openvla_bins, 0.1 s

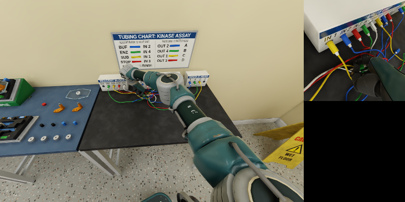R -114 -34 809, -31 75 59, 86 -5 51, 0, tips 33 79 94, 29 108 122, 5 40 64, -10 38 59, -22 38 54. Base. Head -24 46. Camera 597, 0 -69 -72

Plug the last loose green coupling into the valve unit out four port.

128 128 127 128 128 128 0 128 128 128 128 128 128 128 128 128 128 128 128 128 128 128 128 128 128 128 128
